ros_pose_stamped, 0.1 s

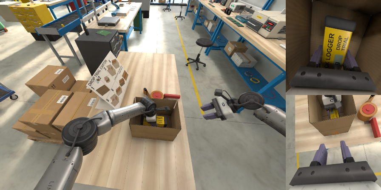R 437 -386 235, 23 67 -71, 95 -32 0, 40. L 530 -156 64, -9 -28 -96, -95 30 0, 55. Base. Head -12 50. Camera 235 -16 704, 63 -13 -77, -21 -98 0
right_pose: {position: {x: 0.4370, y: -0.3863, z: 0.2349}, orientation: {x: -0.750, y: -0.540, z: -0.310, w: 0.223}}
right_gripper: {position: 0.0400}
left_pose: {position: {x: 0.5302, y: -0.1564, z: 0.0638}, orientation: {x: 0.584, y: -0.798, z: 0.086, w: 0.120}}
left_gripper: {position: 0.0549}
base: {forward: 0.0000, left: 0.0000, turn_left: 0.000}
head: {pan: -0.210, tilt: 0.873}

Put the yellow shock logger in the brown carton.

right_pose: {position: {x: 0.4379, y: -0.3864, z: 0.2352}, orientation: {x: -0.750, y: -0.540, z: -0.311, w: 0.222}}
left_pose: {position: {x: 0.5313, y: -0.1562, z: 0.0493}, orientation: {x: 0.584, y: -0.798, z: 0.086, w: 0.118}}
left_gripper: {position: 0.0456}
base: {forward: 0.0000, left: 0.0001, turn_left: 0.000}
head: {pan: -0.212, tilt: 0.872}
